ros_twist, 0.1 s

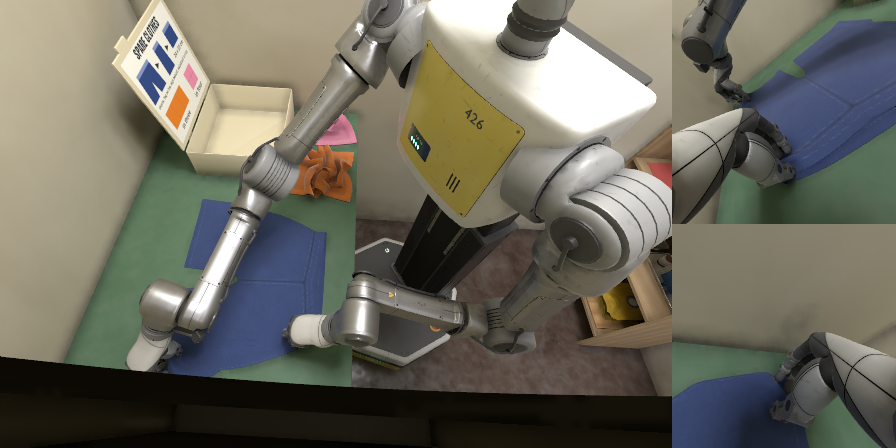R 767 11 797, 0 -1 -100, 91 42 0, 24, tips 14 21 135, 25 66 135, 6 57 135, -11 53 132. L 437 93 797, 0 0 -100, -87 50 -1, 19, tips 17 -40 135, 25 -74 135, 6 -75 135, -11 -51 132. Base. Camera 480 268 1654, -25 -43 -87, -89 45 3

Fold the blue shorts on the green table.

right_twist: {linear: {x: 0.000, y: 0.000, z: 0.000}, angular: {x: 0.00, y: 0.00, z: 0.00}}
right_gripper: {position: 0.000}
right_thumb: {thumb_x: 0.011, thumb_y: 0.108, thumb_z: -0.049}
right_index: {index_x: -0.006, index_y: -0.063, index_z: -0.026}
right_middle: {middle_x: -0.005, middle_y: -0.034, middle_z: -0.014}
right_ring: {ring_x: 0.000, ring_y: 0.000, ring_z: 0.000}
left_twist: {linear: {x: 0.000, y: 0.000, z: 0.000}, angular: {x: 0.00, y: 0.00, z: 0.00}}
left_gripper: {position: 0.006}
left_thumb: {thumb_x: 0.006, thumb_y: -0.072, thumb_z: -0.029}
left_index: {index_x: -0.009, index_y: 0.051, index_z: -0.008}
left_middle: {middle_x: 0.000, middle_y: 0.030, middle_z: -0.004}
left_ring: {ring_x: 0.000, ring_y: -0.085, ring_z: 0.000}
cmd_vel: {linear: {x: 0.000, y: 0.000}, angular: {z: 0.00}}
